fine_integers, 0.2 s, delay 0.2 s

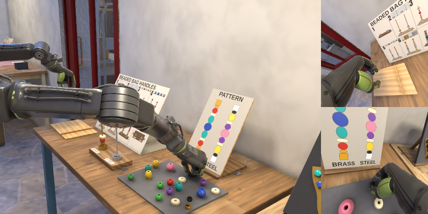R 626 -379 22, 20 23 -95, 74 -68 -1, 4, tips 16 34 124, 16 62 125, 7 44 68, -10 41 60, -21 41 55. L 522 331 208, 1 0 -100, -99 -17 -1, 25, tips 15 -27 125, 23 -67 125, 6 -66 126, -10 -40 66, -21 -39 60. Base. Camera -145 -1018 547, 66 70 -27, 73 -69 2
62552,-37868,2213,-27301,-11952,-4205,398,1554,3386,12352,1550,6171,12453,675,4395,6770,-964,4117,6042,-2134,4051,5472,52187,33068,20755,-24007,20198,-124,2451,1463,-2707,12460,2342,-6674,12517,600,-6641,12559,-974,-4000,6589,-2136,-3939,5978,0,0,0

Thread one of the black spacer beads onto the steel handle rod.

62488,-37859,2423,-27303,-11950,-4206,63,1544,3660,12280,1573,6018,12437,671,4395,6758,-979,4135,6114,-2085,4007,5506,52197,33067,20751,-24009,20200,-131,2468,1470,-2715,12460,2341,-6684,12519,595,-6746,12486,-977,-3991,6586,-2078,-3948,5903,-10,-16,-3
